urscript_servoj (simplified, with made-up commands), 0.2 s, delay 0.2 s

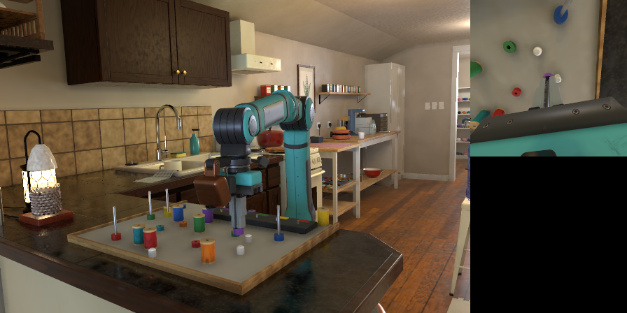R joints -36 4 92 2 83 13, 561 404 77, 0 1 -100, -39 92 1, 6. Camera 1010 1173 337, -50 -86 -12, -86 51 -4
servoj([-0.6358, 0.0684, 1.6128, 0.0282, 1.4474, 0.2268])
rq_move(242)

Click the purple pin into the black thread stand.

servoj([-0.5135, -0.0879, 1.7838, 0.0248, 1.4423, 0.1042])
rq_move(255)
